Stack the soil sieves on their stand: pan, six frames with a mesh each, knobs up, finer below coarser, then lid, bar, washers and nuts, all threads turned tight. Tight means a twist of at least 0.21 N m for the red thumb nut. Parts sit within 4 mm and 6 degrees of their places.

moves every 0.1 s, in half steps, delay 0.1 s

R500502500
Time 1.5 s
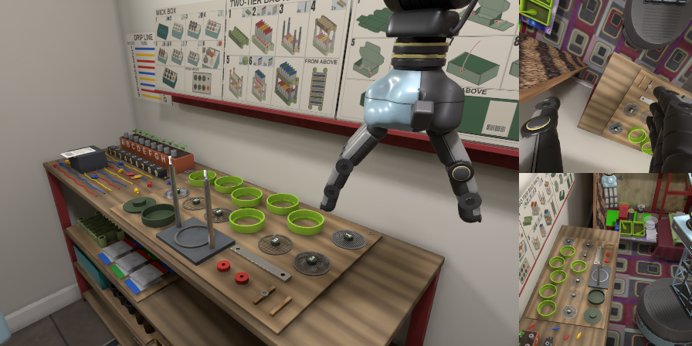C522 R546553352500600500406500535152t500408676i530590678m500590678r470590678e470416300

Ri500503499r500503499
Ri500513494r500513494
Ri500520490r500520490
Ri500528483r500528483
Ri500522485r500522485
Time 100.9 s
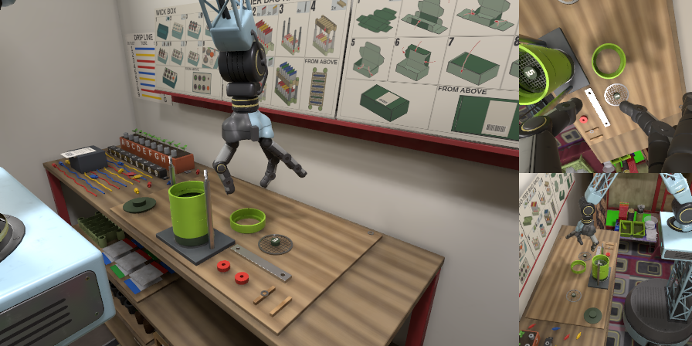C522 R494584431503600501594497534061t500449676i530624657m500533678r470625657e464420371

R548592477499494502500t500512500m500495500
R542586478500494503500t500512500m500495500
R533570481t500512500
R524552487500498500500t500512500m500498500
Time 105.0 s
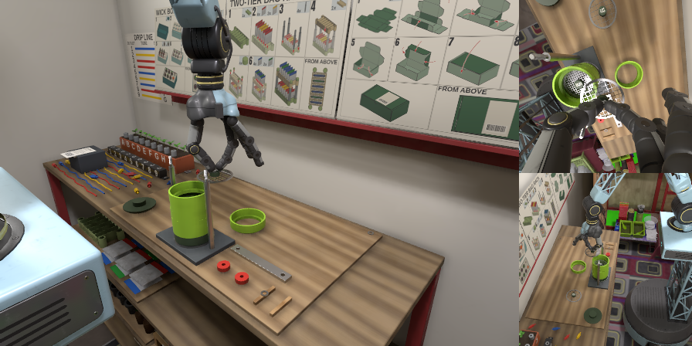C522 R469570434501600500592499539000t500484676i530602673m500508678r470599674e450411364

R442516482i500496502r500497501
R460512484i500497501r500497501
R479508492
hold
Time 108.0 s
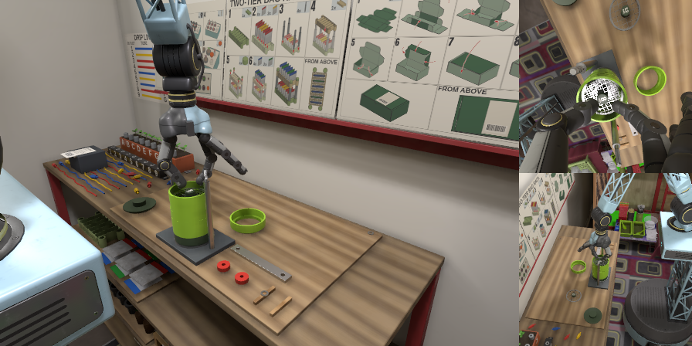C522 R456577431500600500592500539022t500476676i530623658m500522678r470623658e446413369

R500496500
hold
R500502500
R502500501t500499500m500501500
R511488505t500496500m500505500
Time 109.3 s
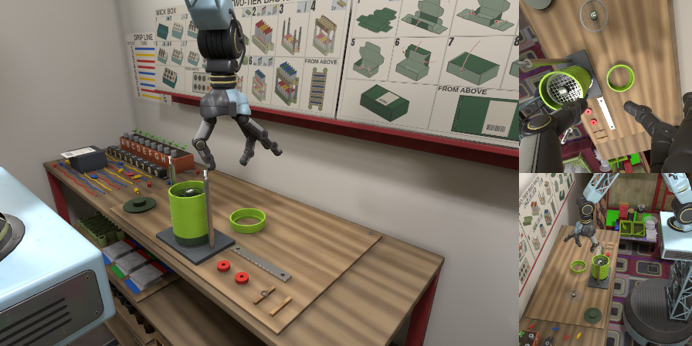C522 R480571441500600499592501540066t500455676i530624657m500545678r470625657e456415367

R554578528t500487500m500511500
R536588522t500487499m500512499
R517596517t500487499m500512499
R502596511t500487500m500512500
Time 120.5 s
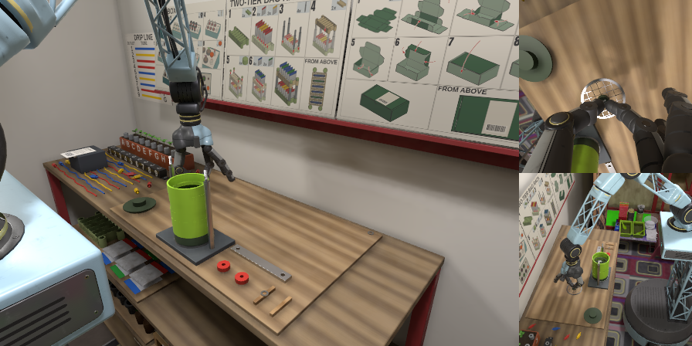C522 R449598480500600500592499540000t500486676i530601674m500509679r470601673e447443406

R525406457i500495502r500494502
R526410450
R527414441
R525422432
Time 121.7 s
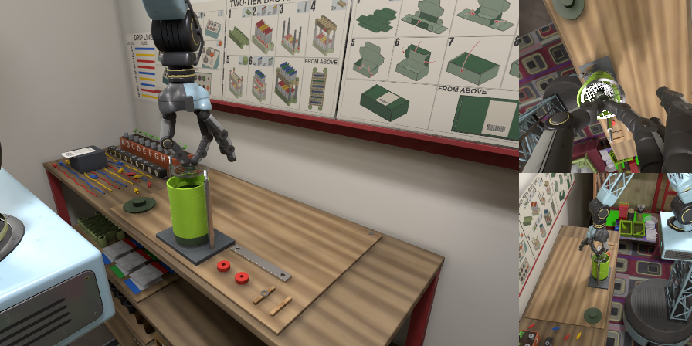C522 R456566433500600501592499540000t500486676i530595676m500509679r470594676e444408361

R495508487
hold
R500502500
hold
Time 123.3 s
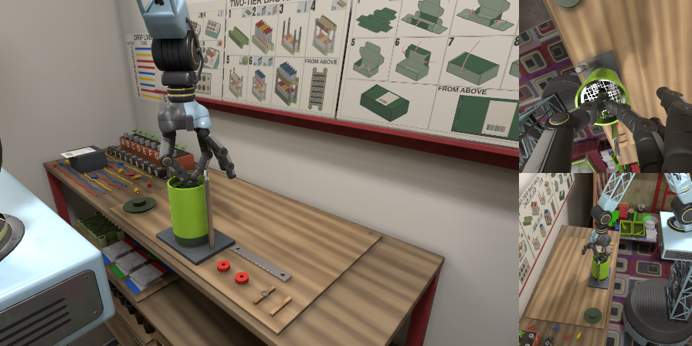C522 R456575431500600500592500540000t500486676i530595676m500509679r470594676e446411366

hold
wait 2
Rt500512494i500503499m500480489r500503499
R500504500t500504497i500514493m500492494r500515493
Rt500494499i500517491m500507498r500524486
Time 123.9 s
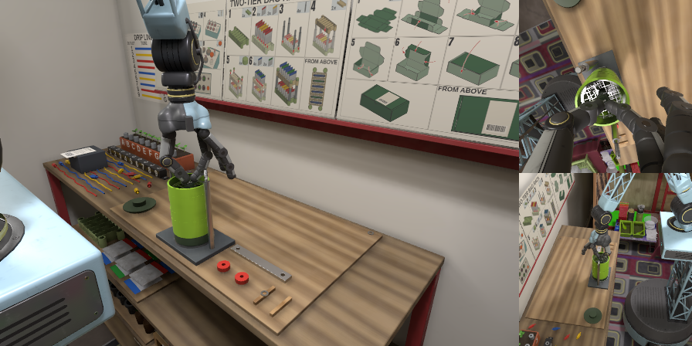C522 R456575431500600500592500540000t500486676i530595676m500509679r470595676e446411366

R500502500t500490500i500520487m500513500r500521487
R500492500t500489500i500516489m500514501r500516489
R500484500t500493500i500513489m500509501r500510492
R501478498t500497500m500503500
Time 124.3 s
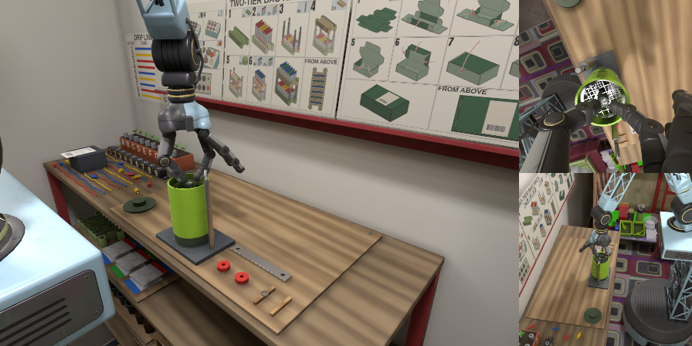C522 R456575431500600500592500540017t500479676i530617663m500519678r470619662e446411366

R501478498
R500486500
hold
Rt500501500
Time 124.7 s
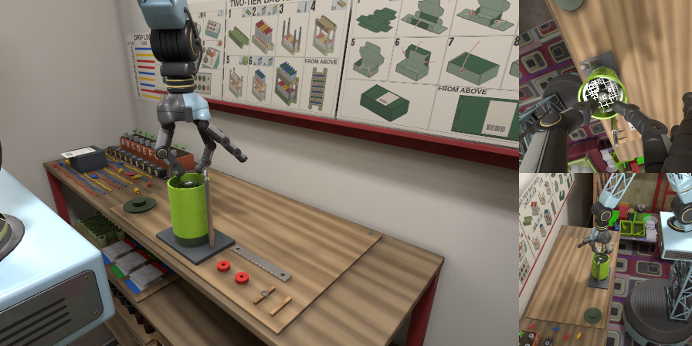C522 R456570430500600500592500540023t500476675i530624657m500522678r470625657e445409362

hold
R497500500t500497500m500503500
R483494507500498500500t500493500m500506500
R466488518500496500500t500492500m500507500
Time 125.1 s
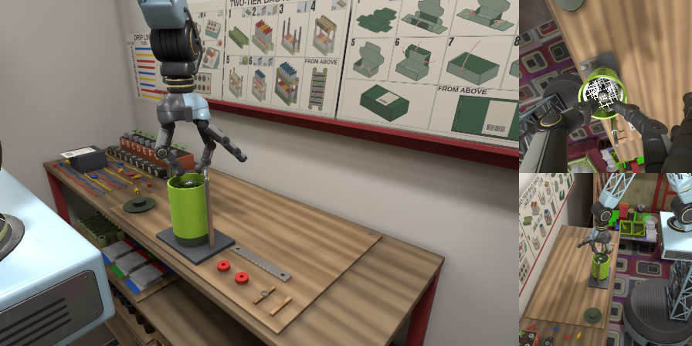C522 R456570431500600500592500540023t500476675i530624657m500523678r470625657e445409362

R450488533500492500500
R440494548500492500500
R441508556500494500500
R449524559
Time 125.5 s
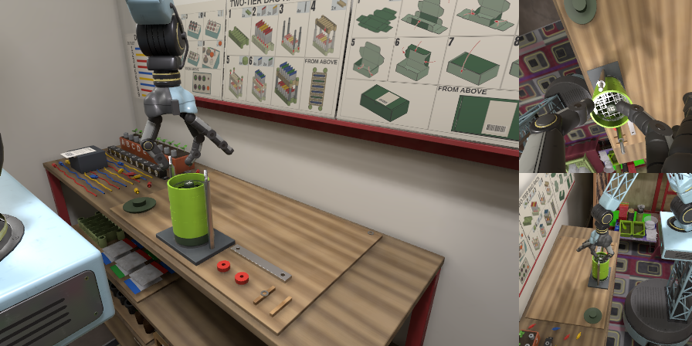C522 R446568438500600500590500544037t500469676i530624657m500529678r470625657e441409365

R451538566
R448548571
R444556570
R440560565502502501500
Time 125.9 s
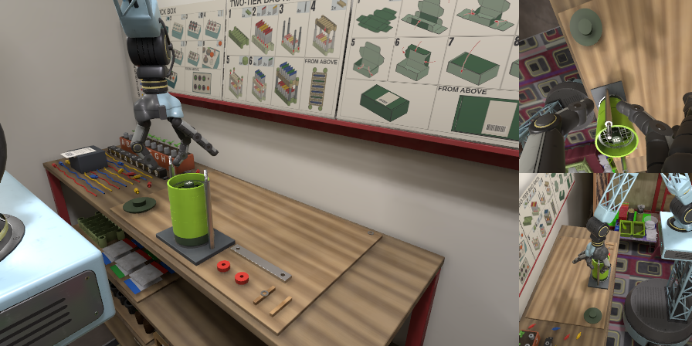C522 R434575452500600499589500545038t500468676i530624657m500529678r470625657e438417379

R437562559502504501500e477548567
R435564555503504500500e471550563
R435568552503504500500
R436568550503504500500
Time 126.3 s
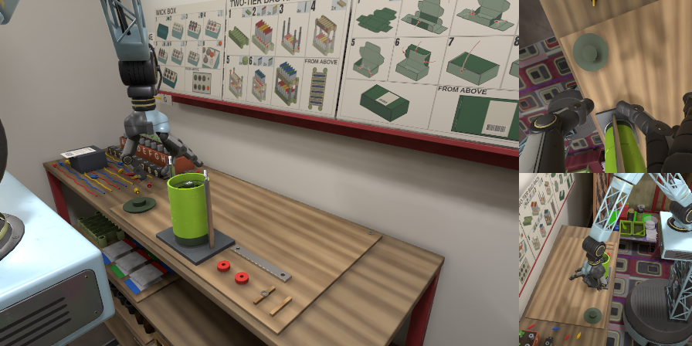C522 R421588465500600499590500543038t500468676i530624657m500529678r470625657e432429395

R440566548503504500500
R445564544502504501500
R455552537
R466538528503502500500
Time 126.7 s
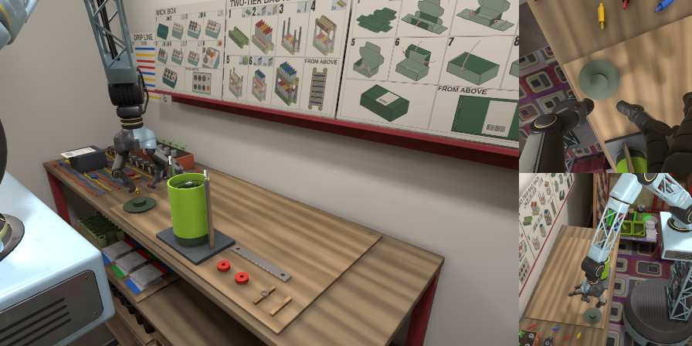C522 R407602475500600499592500540038t500468676i530624657m500529678r470625657e424442408

R481520513
hold
hold
hold
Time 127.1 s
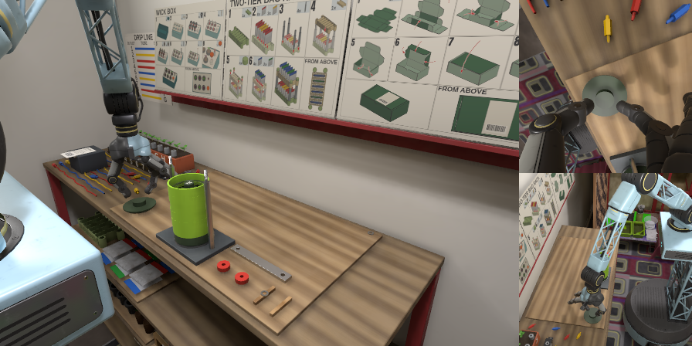C522 R402607479500600500592500539038t500468676i530624657m500529678r470625657e420447412

R504512498t500501500m500499500
R505522496t500504500m500496500
R505524496
R501518498t500504500m500496500
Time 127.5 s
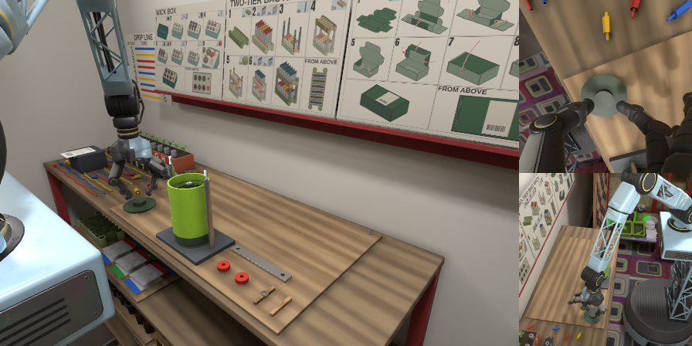C522 R403609479500600500592500539036t500469675i530624657m500528678r470625657e420448412

R500510500t500504500m500496500
Rt500504500m500496500
Rt500504500m500496500
Rt500504500m500496500
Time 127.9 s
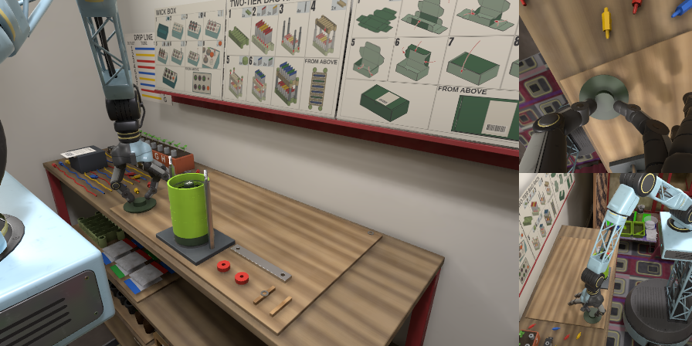C522 R403611479500600500592500539026t500474675i530624657m500523678r470625657e420449413

Rt500504500m500496500
Rt500504500m500495500
Rt500504500m500495500
Rt500504500m500495500
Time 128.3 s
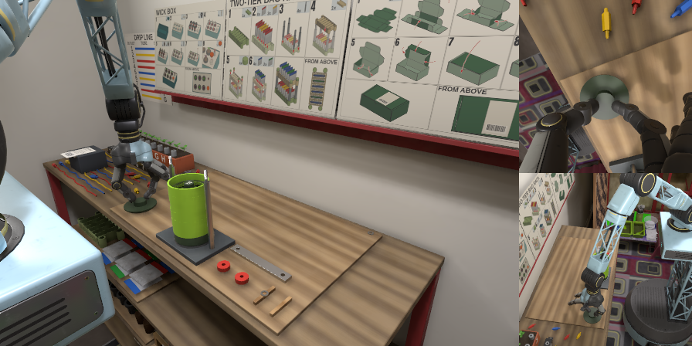C522 R403611479500600500592500539019t500477676i530624657m500520678r470625657e420449413

Rt500504500m500495500
Rt500501500m500496499
Rt500507497i500498502m500488495r500495504
R500502497t500512495i500496504m500480491r500493506
R500490497t500514494i500493506m500477490r500493506
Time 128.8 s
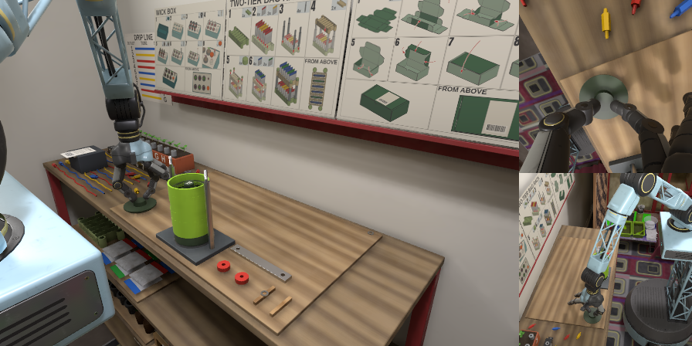C522 R403611479500600500592500539016t500479676i530624657m500518679r470624658e420449413

R501474498i500492506r500492506
R506450495i500492506r500492506
R514430488i500492506r500492506
R525416478i500492505r500492505e529436447
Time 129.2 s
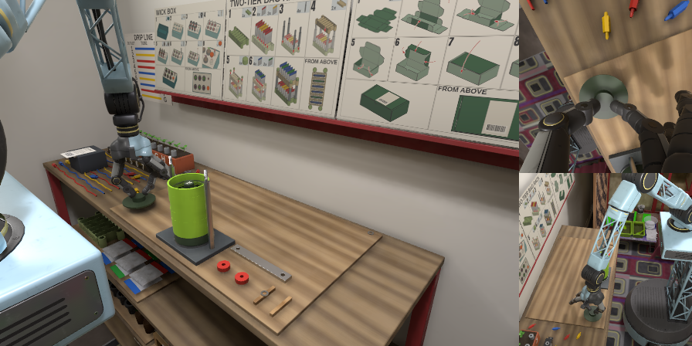C522 R404605478500600500592500539015t500479676i530616664m500518679r470614665e420445410

R532410471i500492505r500492505e534432438
R540412464i500492505r500492505
R543414459i500492504r500492505
R546416459i500492504
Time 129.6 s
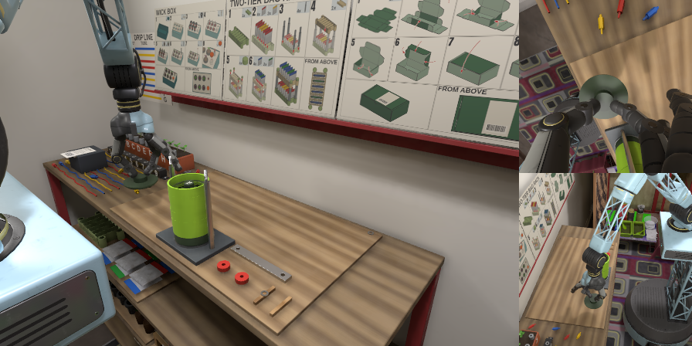C522 R410586472500600501592499539015t500479676i530606670m500518679r470605672e426431397

R548420456i500493504r500497501
R552422453497502500500
R553424452i500495503r500499500
R554428450r500497501
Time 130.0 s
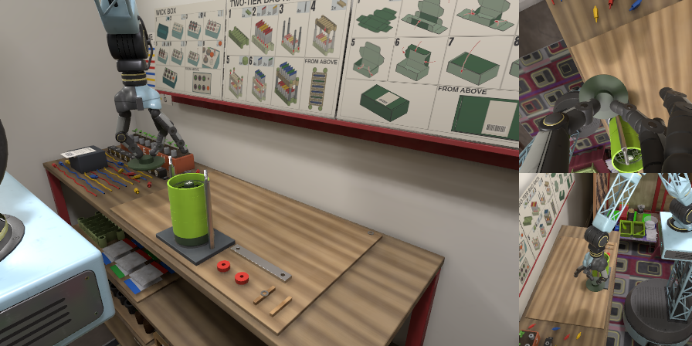C522 R421568463500600501592500539015t500479676i530598675m500518679r470599675e431418381

R556434449r500496502
R558440445
R562446443
R568458438
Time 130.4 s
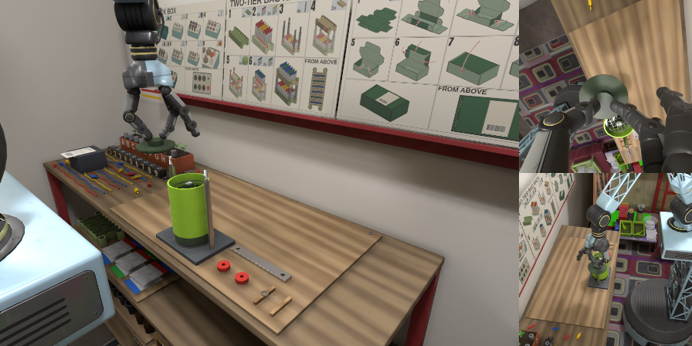C522 R433553452500600501592500539015t500479676i530595676m500518679r470596676e434408364

R572474436
R569506436
R561540440
R545566456
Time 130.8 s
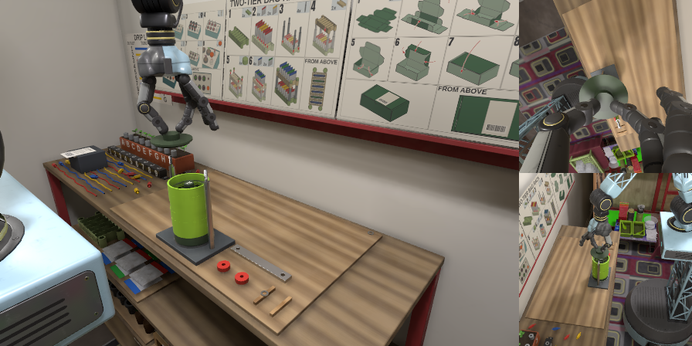C522 R447548438500600501592500539015t500479676i530595676m500518679r470595676e436403351

R529574472
R514564483500498500500
R504548491
R501526496
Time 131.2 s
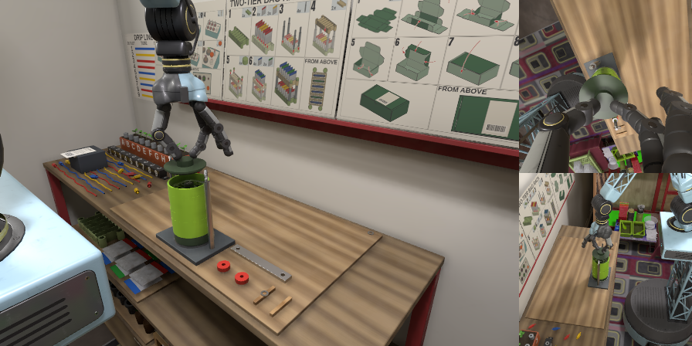C522 R455562431499600500592501539015t500479676i530595676m500518679r470595676e440406356

hold
hold
hold
R505498493
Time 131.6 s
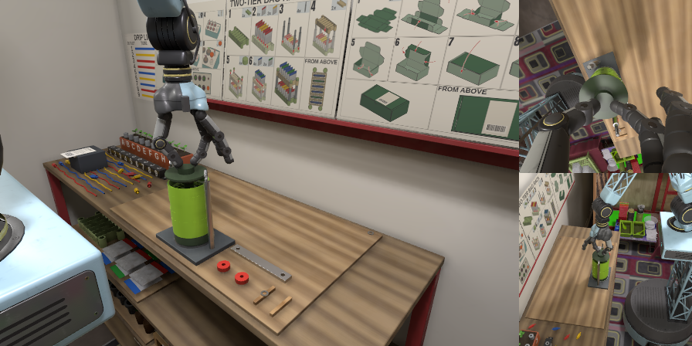C522 R455565430500600500592500539015t500479676i530595676m500518679r470595676e441407358

R505496489
R504496491
hold
hold
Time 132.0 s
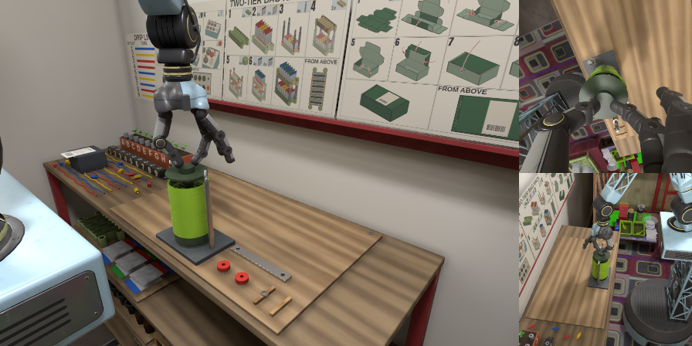C522 R456564429500600500592500539015t500479676i530595676m500518679r470595676e441406357

R501510506
R500516510
R500520507
R500518503
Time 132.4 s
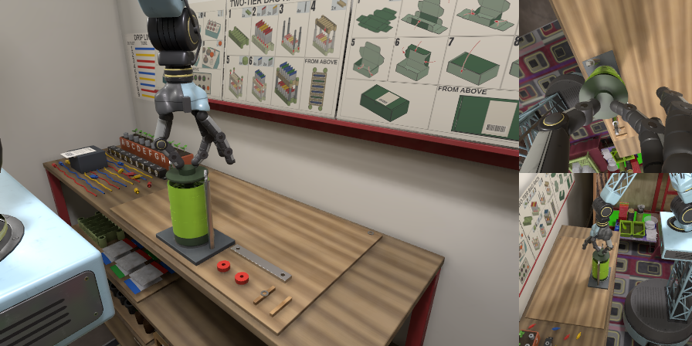C522 R456566430500600500592500539015t500479676i530595676m500518679r470595676e442407359

R500516500
R500516500
R500512500
R501508498
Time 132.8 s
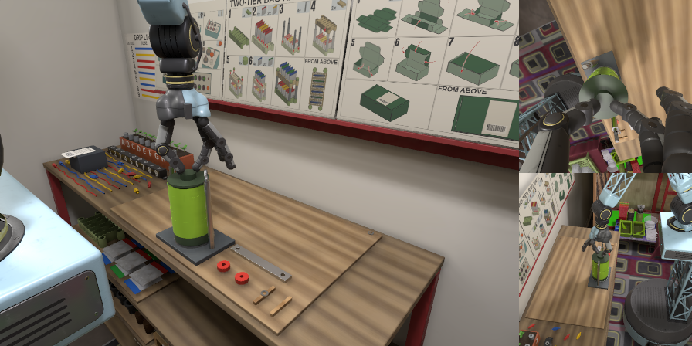C522 R456569430500600500592500539015t500479676i530595676m500518679r470595676e443408362

hold
hold
hold
R502504501t500512495i500503499m500480491r500502499
Rt500505497i500514492m500490495r500514492
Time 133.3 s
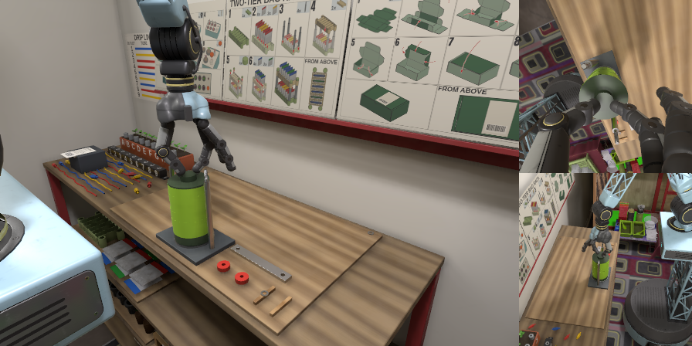C522 R456570430500600500592500539015t500479676i530595676m500518678r470595676e443409362

Rt500497500i500521488m500502499r500522487
R500502500t500495500i500521487m500507500
R503490500t500494500i500518487m500508500r500516489
R513478502r500511491
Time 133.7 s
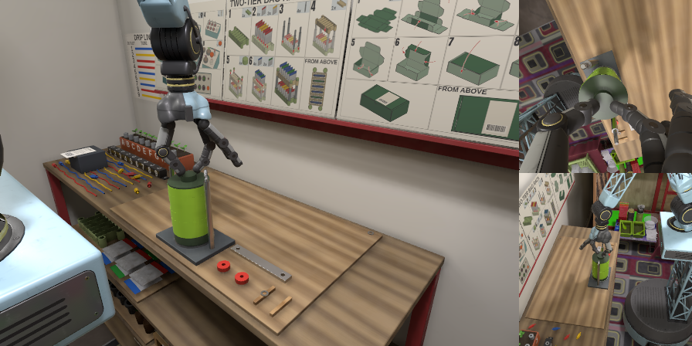C522 R456570430500600500592500539018t500477675i530614666m500519677r470614666e443409362

R542480503500496500500t500498500m500502500
R571492503500492500500
R590506504500490500500i500501499
R595518503498488499500e553516508
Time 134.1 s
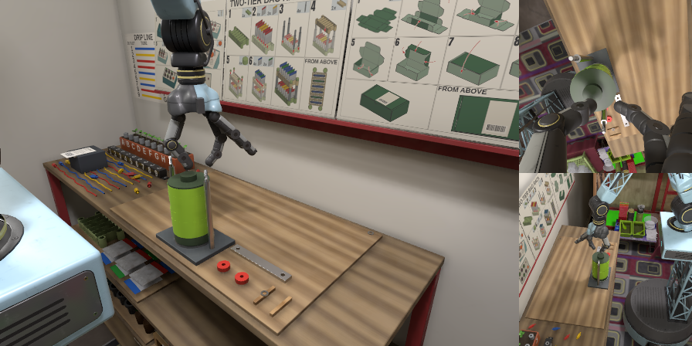C522 R464566431500600500591500542029t500473676i530624658m500525678r470624657e446408360

R594534498498488499500
R589548491500486500500
R574562478501484498500
R557572467501484498500
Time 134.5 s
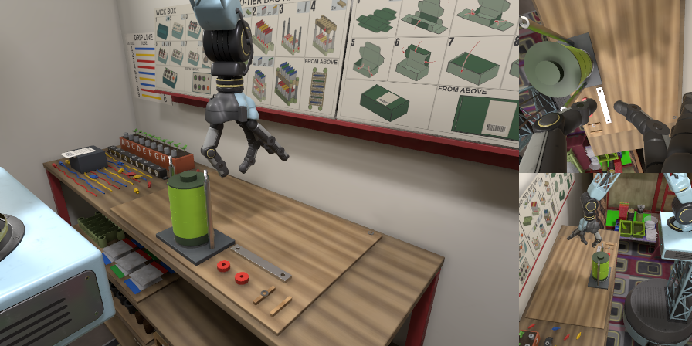C522 R485572431499600500586501551028t500473676i530625657m500525678r470625657e459414363

R541580458501484498500
R530582450501484498500
R520582443501484498500
R511582442501486498500
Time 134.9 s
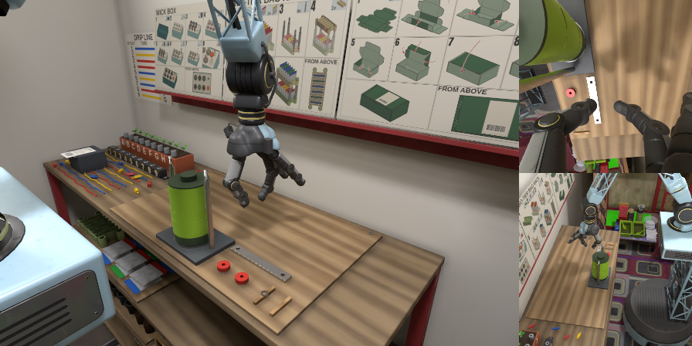C522 R495589422500600500579500561028t500473676i530625657m500525678r470625657e471421368

R507580444500486500500
R503574446500486500500
R504558456501490498500
R501542467501494498500
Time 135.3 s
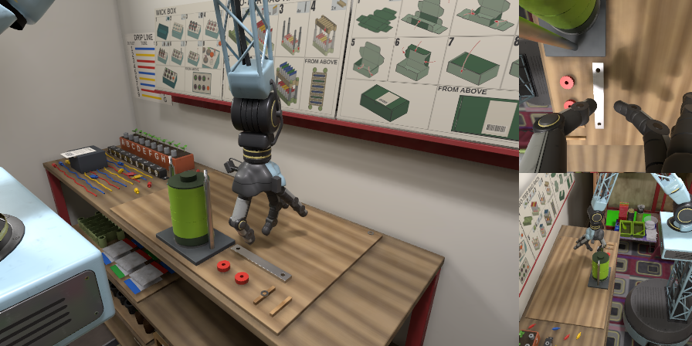C522 R497606410499600500572500570028t500473676i530625657m500525678r470625657e480429372

R500522483500496500500
hold
R501502498
hold
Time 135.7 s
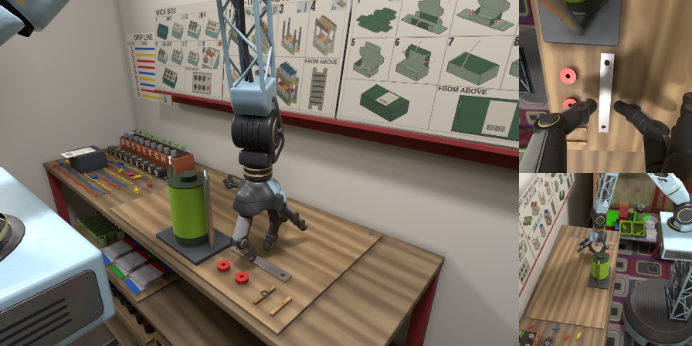C522 R497611406500600500569500572028t500473676i530625657m500525678r470625657e482432374

R500504500t500501500m500499500
R502512504t500504500m500496500
R504522505
R502524504t500504500m500496500
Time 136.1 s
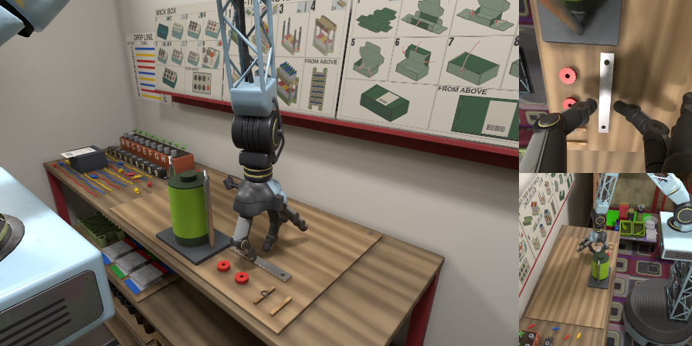C522 R497612406500600500569500572026t500474676i530625657m500524678r470625657e483433375

R502518501t500504500m500496500
R500510500t500504500m500496500
Rt500504500m500496500
Rt500504500m500496500
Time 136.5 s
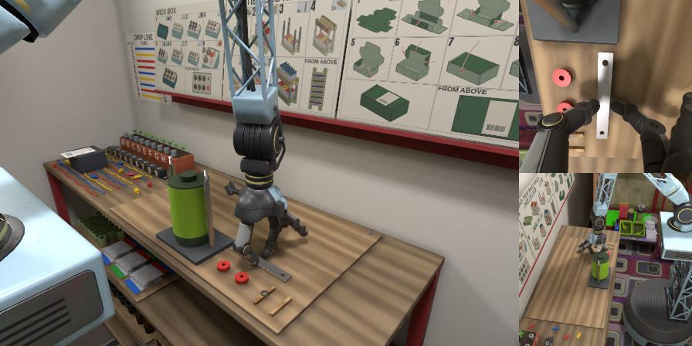C522 R497615406500600500569500572017t500479676i530625657m500519678r470625657e484436377

Rt500504500m500496500
Rt500504500m500496500
Rt500505500m500496500
Rm500495500
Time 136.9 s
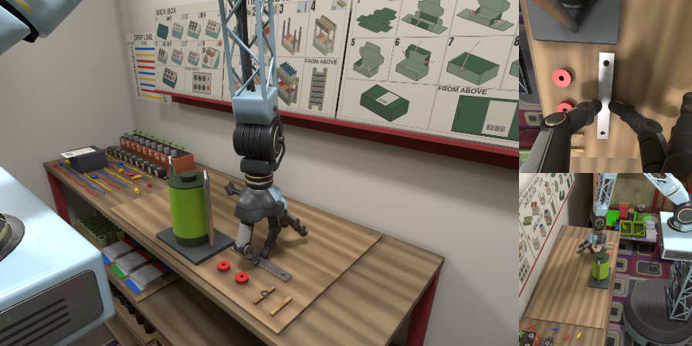C522 R497615406500600500569500572009t500482676i530625657m500514678r470625657e484436377

Rt500505500m500495500
Rt500505500m500495500
Rt500505500m500495500
Rt500503499m500495498
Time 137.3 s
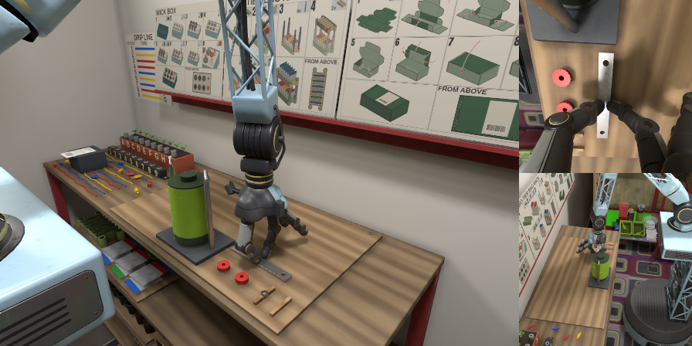C522 R498615406500600500569500572001t500487676i530625657m500511679r470625657e484436377

Rt500509495i500496504m500484492r500495504
Rt500516492i500493506m500474486r500493506
Rt500518491i500493506m500471484r500493506
Ri500492506r500492506
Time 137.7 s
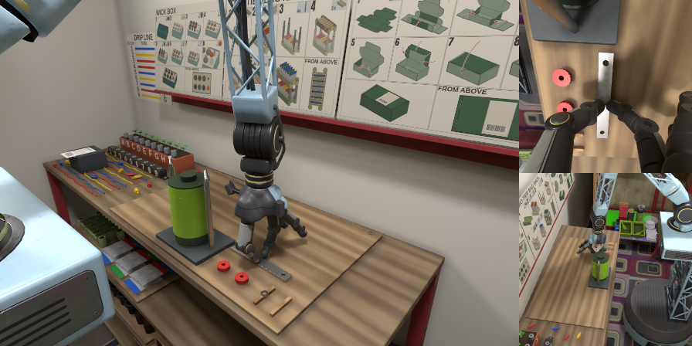C522 R498615406500600500569500572001t500487676i530620661m500511679r470620661e484436377

R498504499i500492506r500492506
R498492499i500492506r500492506
R500476500i500492505r500492505
R503450502i500492505r500492505
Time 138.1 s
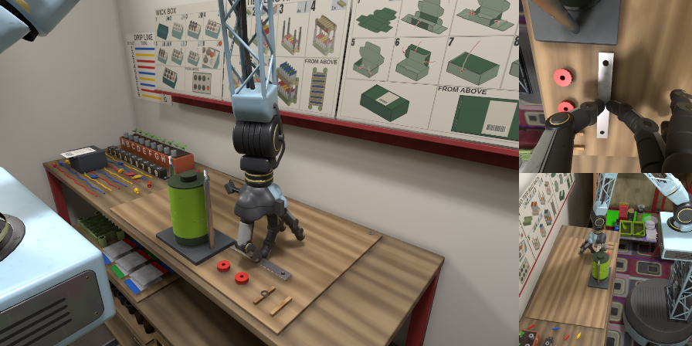C522 R497614406500600500569500572001t500487676i530611668m500511679r470611668e483435377

R504430505500502500500i500493504r500492505
R503414510500504500500i500493504r500492505
R502406518500506500500
R499402526499506502500i500495502r500497501e460444438
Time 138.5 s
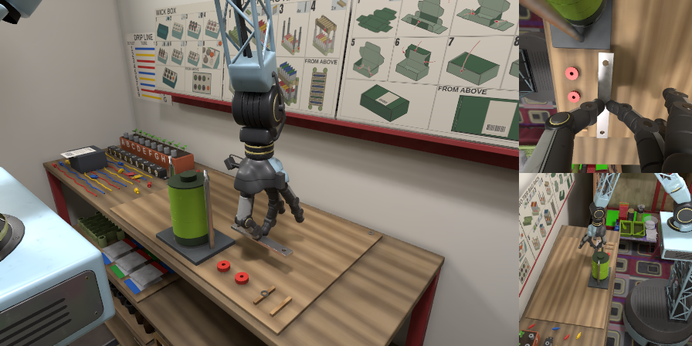C522 R498597408500600501571499571001t500487676i530602673m500511679r470601674e478425367

R490404532499506502500e456450445
R479410537i500497501r500499500e449456457
R464416541500504500500i500496502r500497501e444460465
R450424541
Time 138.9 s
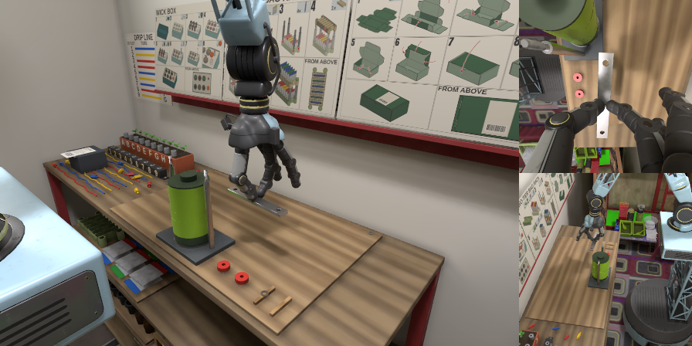C522 R495576415500600500573500568001t500487676i530598675m500511679r470599675e468414356

R439430538499502502500r500496501
R426442536499500502500
R417456535499498502500
R411472530499494502500
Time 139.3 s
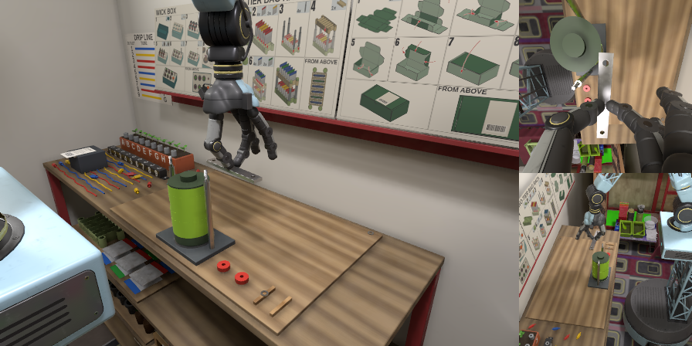C522 R481562423500600500574500567001t500487676i530595677m500511679r470594676e456407351

R412484529500494500500
R420494524500494500500
R430502520499494502500
R446506514500494503500
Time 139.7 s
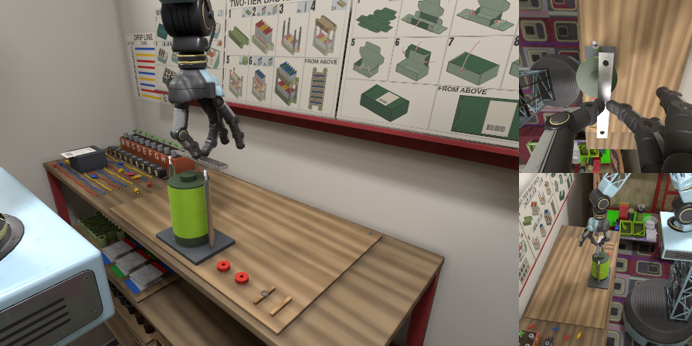C522 R462558429501600500571500570001t500487676i530594677m500511679r470594676e447405352

R460508509
R478506504502498501500
hold
hold
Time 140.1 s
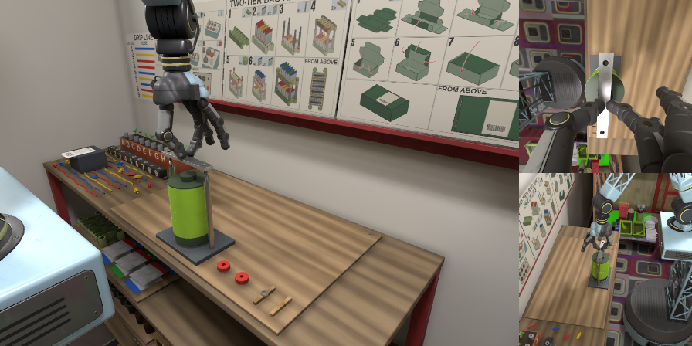C522 R455559431500600500569500572001t500487676i530594677m500511679r470594676e445405353

hold
hold
R502502501
R503506500
R503510500
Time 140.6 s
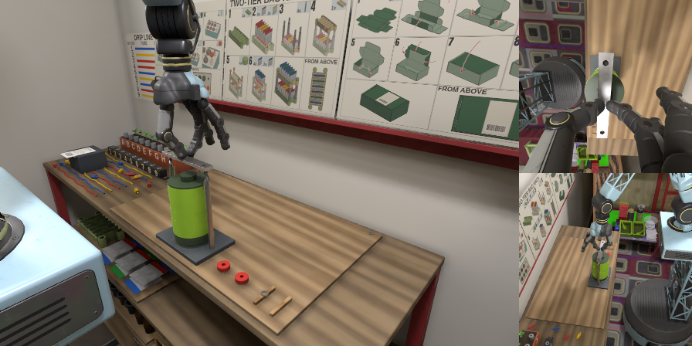C522 R455560431500600500569500572001t500487676i530594677m500511679r470594676e445405353

R500518500
R500522500
R500526500
R501524498
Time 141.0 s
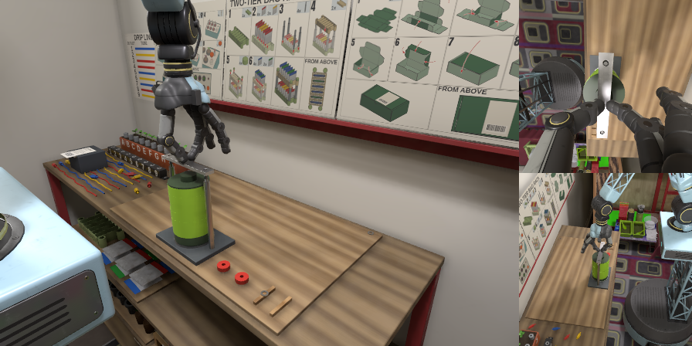C522 R455563431500600500569500572001t500487676i530594677m500511679r470594676e446407356

R501522498
R500516500
hold
hold
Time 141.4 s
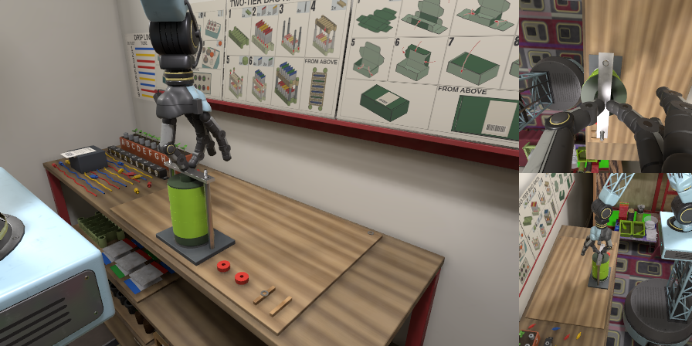C522 R455567431500600500569500572001t500487676i530594677m500511679r470594676e448408359

R500502500
hold
hold
hold
